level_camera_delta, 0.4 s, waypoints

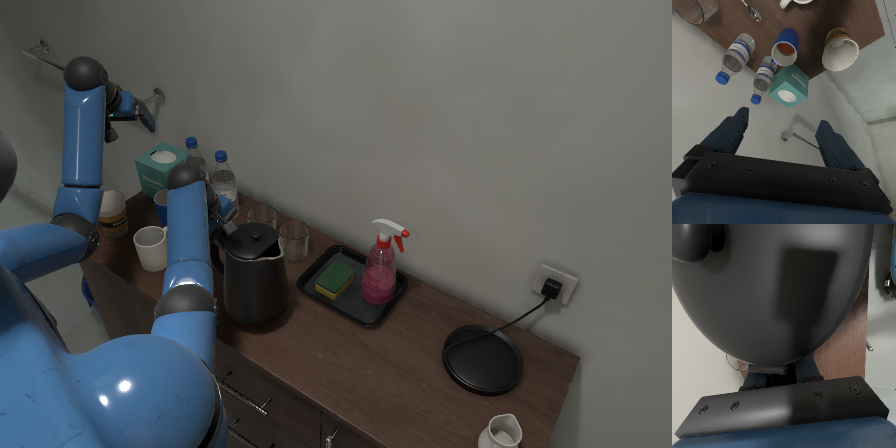R -212 876 910, 27 94 22, -53 34 -78, 28. L -462 695 1104, 4 84 54, -100 6 -2, 94. Camera 1059, 2 67 75, 100 -4 0

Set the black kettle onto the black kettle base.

R606485469498555496472 L500499498500500500500
